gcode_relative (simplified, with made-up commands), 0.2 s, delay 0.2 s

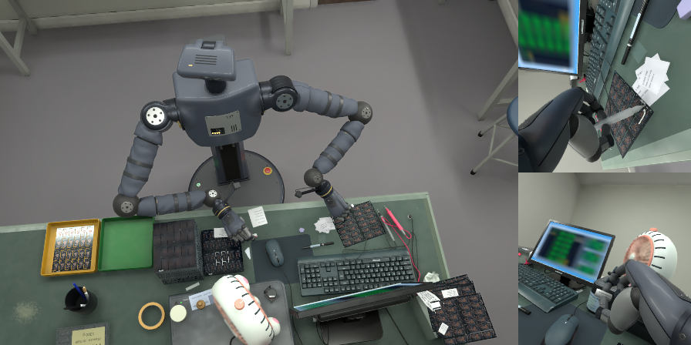R 493 27 904, 57 54 -63, 70 8 71, 1, tips 18 34 107, 19 56 108, 7 45 63, -10 43 56, -22 41 51. L 433 410 823, -2 66 -75, -100 -1 1, 2, tips 18 -34 107, 19 -56 108, 7 -45 63, -10 -43 56, -22 -42 51. Base. Camera 1017 -13 2531, -43 6 -90, 20 98 -3

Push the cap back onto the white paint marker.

T1 G91 G1 X0.0 Y0.0 Z0.0 A0.0 B0.0 C0.0 S0.0
T2 G91 G1 X-0.3 Y0.9 Z-1.2 A0.0 B0.0 C0.0 S0.4
